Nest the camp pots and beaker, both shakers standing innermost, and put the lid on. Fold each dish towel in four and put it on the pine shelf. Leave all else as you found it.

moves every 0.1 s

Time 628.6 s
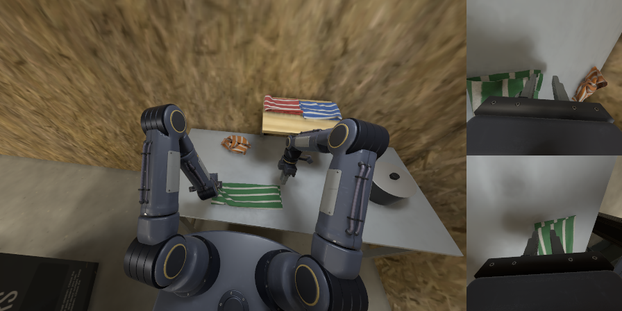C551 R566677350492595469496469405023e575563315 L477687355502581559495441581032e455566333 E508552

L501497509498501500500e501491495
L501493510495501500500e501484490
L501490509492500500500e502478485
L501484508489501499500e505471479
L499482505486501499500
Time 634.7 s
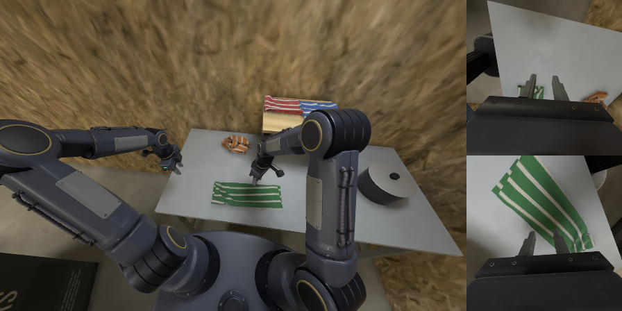C551 R529668345492599492433488427040e550548306 L437655353512599504504495600032e407549293 E508552

R469492494504517496500
R470492495504516496500
R468494495504517497500
R468497495503517498500
R466502495502518499500
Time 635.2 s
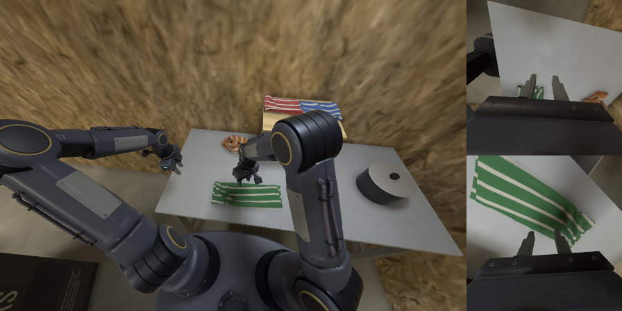C551 R513666343496600500414496449040e533545298 L437655353512599504504495600032e407549293 E508552

R466506496500517499500
R464510496500517500500
R464510496500517500500
R464510496500518500500
R463511496499518500500e466517493
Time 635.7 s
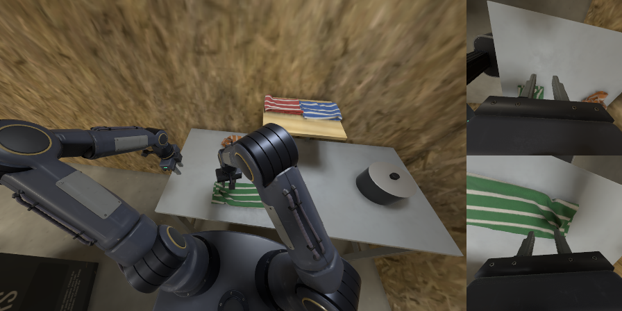C551 R496670341497600500403497476040e517551295 L438655353512599504504495600032e407549293 E508552

R463511496499518501500e467518493
R465511496500517501500e471518493
R471513497500514500500
R478515497500511500500
R487517498
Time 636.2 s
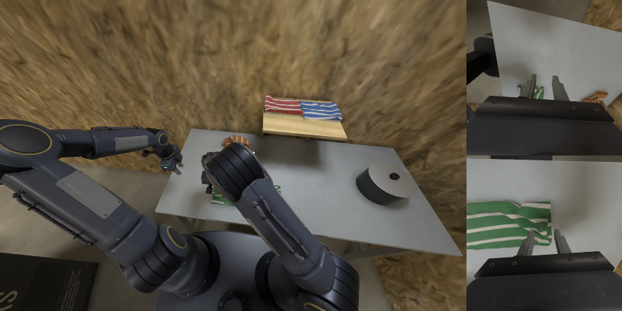C551 R479679340497600500400497504040e503561292 L438655353512599504504495600032e407549293 E508552

R495517498500503501500
R499514499
R501508499
R501503499
hold
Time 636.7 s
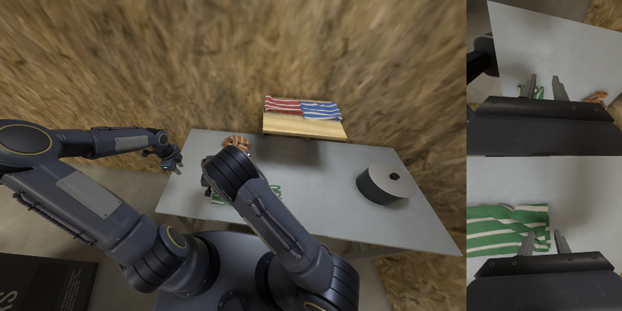C551 R478684340496600500400496505040e501565294 L438655353512599504504495600032e407549293 E508552

R501500499
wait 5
R502499499
hold
hold
hold
R500500499
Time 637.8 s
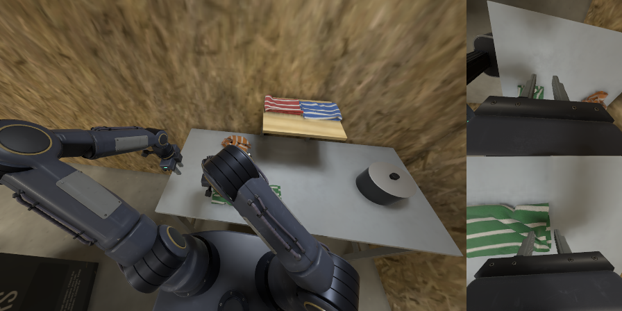C551 R478684340496600500400496505040e501565294 L438655353512599504504495600032e407549293 E508552

R500502499
R500504499
R500505499
R500505499
R500505499
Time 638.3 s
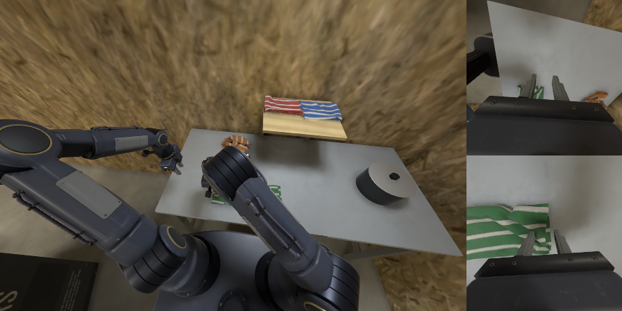C551 R478686340496600500400496505040e501566295 L438655353512599504504495600032e407549293 E508552

R500505499
R500505499
R500505499
R500506499
R500506499
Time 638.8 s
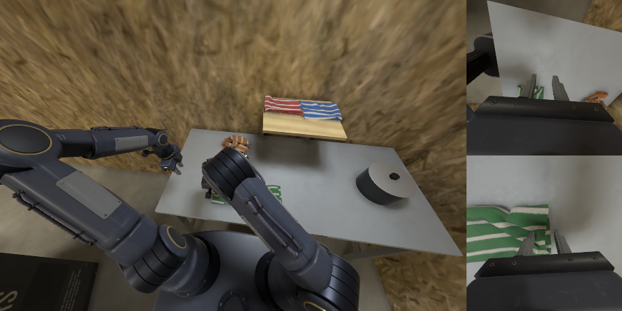C551 R478689340496600500400496505040e500569296 L438655353512599504504495600032e407549293 E508552

R501505499
R501505499
R501505499
R501504499
R501503499
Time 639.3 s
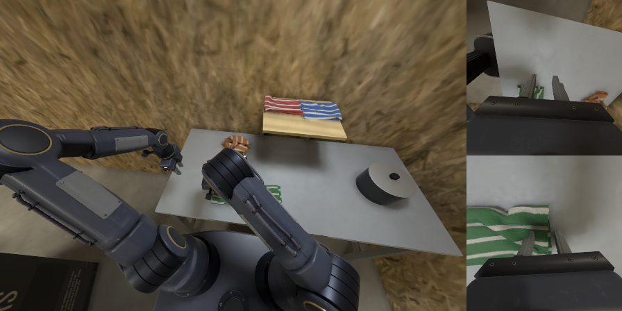C551 R478692340496600500400496505040e499570297 L438655353512599504504495600032e407549293 E508552

R501499499
hold
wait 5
R501500499
R501501499501500500494
R501502499
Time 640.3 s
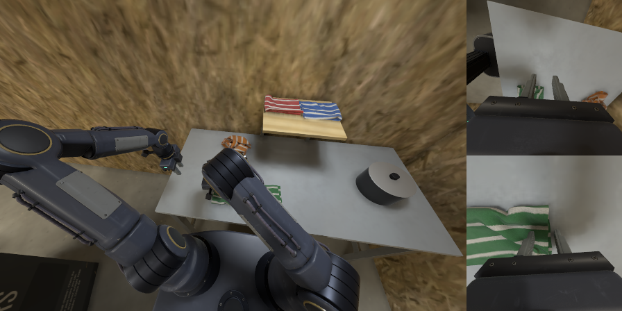C551 R478692340496600500400496505040e499570297 L438655353512599504504495600032e407549293 E508552

R501503499
R501502499
R500502499500500500493
R501502499
R503501498500500501491
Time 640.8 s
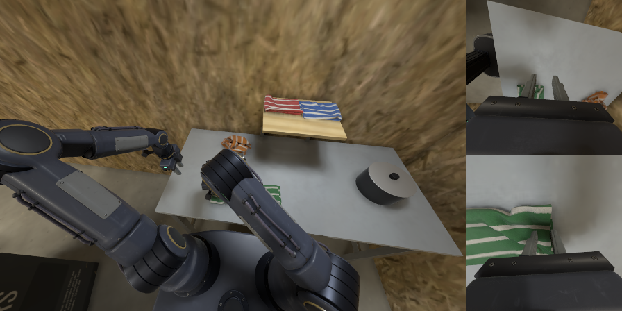C551 R478692340498600501400497506028e499571296 L438655353512599504504495600032e407549294 E508552

R504501498
R504502498500500501494
R505502499500500501500
R505501499500500501495
R506502499
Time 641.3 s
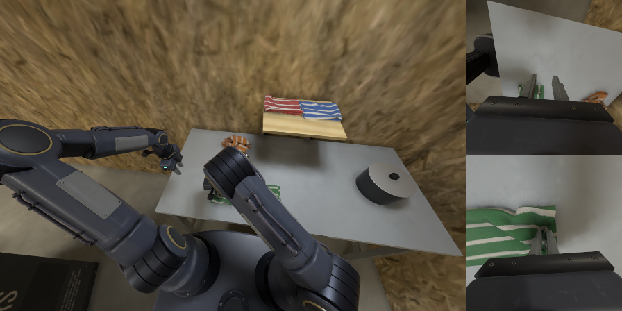C551 R480692340496600501400496506009e500570298 L438655353512599504504495600032e407549294 E508552

R505502498500500501495
R506502498500500501495
R506501498
hold
R503502499
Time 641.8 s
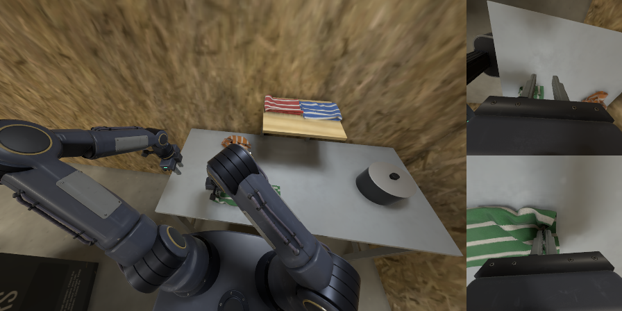C551 R482692340495600501400495506005e502569299 L438655353512599504504495600032e407549294 E508552

hold
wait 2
R501500498
R501498498500499499500
R501493499
R500489499500500498500
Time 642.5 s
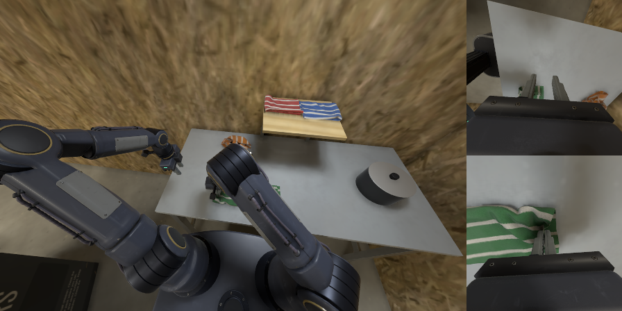C551 R482690340496600501400496505003e502568298 L438655353512599504504495600032e407549294 E508552

R499489499499500497500
R498486499500500497500
R500488499500500498500
R500492499500500499500
hold
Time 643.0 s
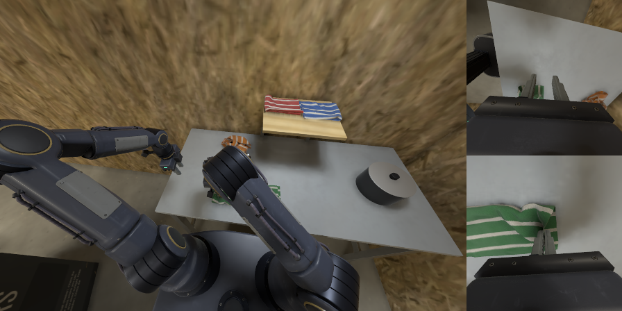C551 R481685340500600500400500505003e501565294 L438655353512599504504495600032e407549293 E508552

hold
R501499499
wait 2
R500500499
R500501499500500499500
R500503500500500498500
R500504500500500498500
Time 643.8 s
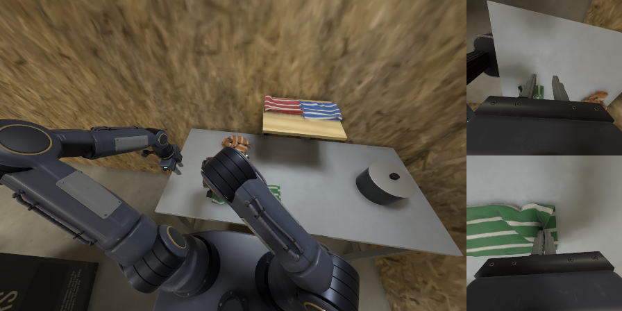C551 R481686340501600500400501505003e500566294 L438655353512599504504495600032e407549293 E508552

R499505499500500498500
R499505499500500497500
R499506499500500497500
R499505499500500498508
R498503500
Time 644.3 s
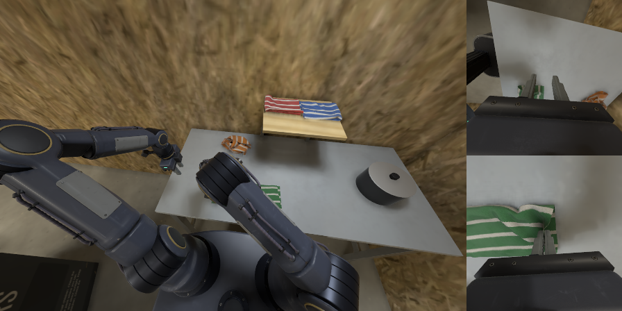C551 R480689340505600500400505505003e497570293 L438655353512599504504495600032e407549293 E508552

R498501500500500499518
R498500499
R497499499500500500524
R497499500
R497499500500500500509
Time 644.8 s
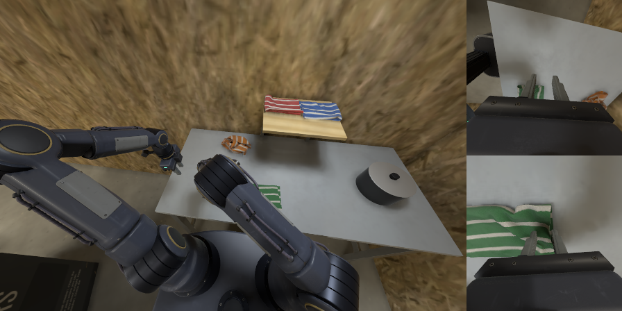C551 R478689340506600499400506505030e496571293 L438655353512599504504495600032e407549293 E508552

R498499499
R499499499500500500503
R499499499
hold
hold
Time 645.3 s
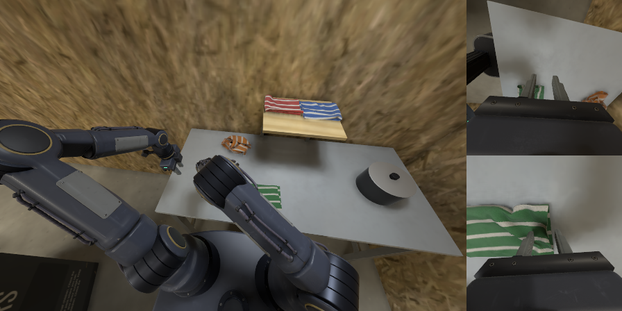C551 R477689340506600499400506505043e495572293 L438655353512599504504495600032e407549293 E508552

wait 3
R501500499
R501501499
R501503499501500500500
R500504499
R501505499
R501505499
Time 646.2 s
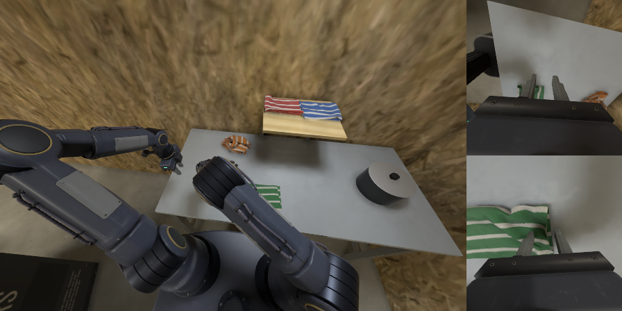C551 R477691340506600500400506505043e495573293 L438655353512599504504495600032e407549293 E508552

R501504499
R500503499
hold
R501499499
hold
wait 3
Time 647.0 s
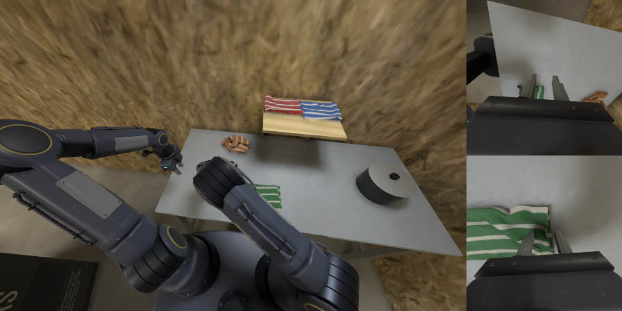C551 R477692340506600500400506505043e494574293 L438655353512599504504495600032e407549293 E508552

hold
hold
R500501500
R500501500500501501493
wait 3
R501501499
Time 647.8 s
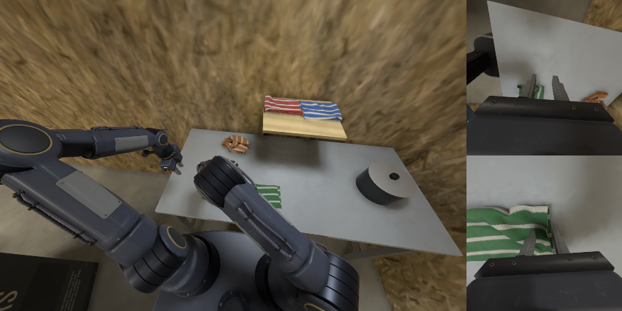C551 R477692340505600500400505506035e495574294 L438655353512599504504495600032e407549294 E508552

hold
hold
R501502499
hold
hold
R501501499
hold
hold
hold
R501502499
hold
hold
R501501499
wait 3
R501502499
hold
hold
R501501499
hold
hold
R501502499
hold
R501501499
hold
hold
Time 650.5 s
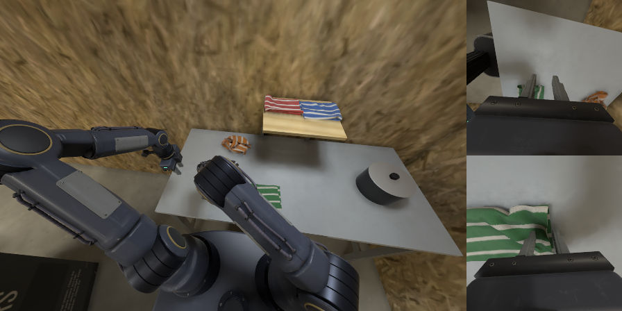C551 R477692340505600500400505506035e495574294 L438655353512599504504495600032e407549294 E508552

R501502499
hold
hold
R501501499
hold
hold
R501502499
hold
hold
R501501499
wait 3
R501502499
hold
hold
R501501499
hold
R501502499500500499490
R503502499500500499490
R505501499500500499490
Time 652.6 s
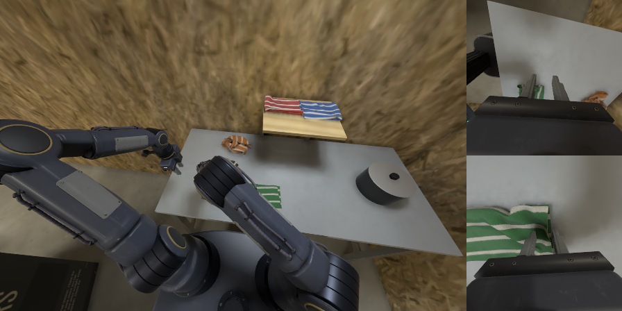C551 R477692340506600500400506506027e495574294 L438655353512599504504495600032e407549294 E508552

R507501498500500498493
R507502498500500498490
R506501498500500499493
R506502498500500499492
R506502498500500499500
